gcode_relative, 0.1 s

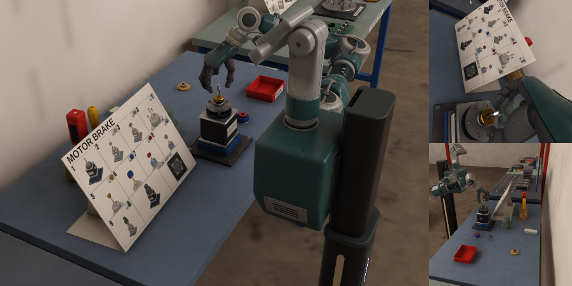R 431 -317 991, 1 0 -100, 61 79 1, 45, tips 15 17 124, 24 77 125, 6 77 125, -10 40 66, -21 39 60. Base. Camera -279 973 1803, 40 -71 -57, -88 -48 -2

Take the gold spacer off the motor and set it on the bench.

G91 G1 X0.0 Y0.7 Z-9.2 A0.0 B0.0 C0.0 S44.8
